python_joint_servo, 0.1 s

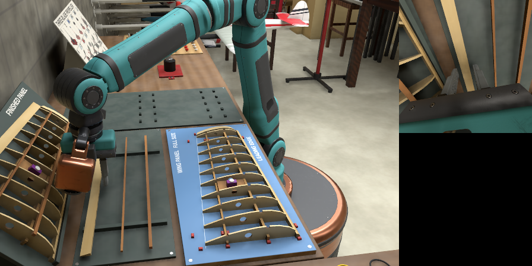R joints -36 13 93 0 74 -52, 641 424 19, 0 0 -100, -100 4 0, 35. Camera 536 1162 538, -16 -86 -49, -98 19 0
arm.servo_j([-0.631, 0.221, 1.619, -0.001, 1.295, -0.902])
arm.gripper.move(0.035)

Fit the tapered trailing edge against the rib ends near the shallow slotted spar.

arm.servo_j([-0.632, 0.223, 1.623, -0.001, 1.291, -0.892])
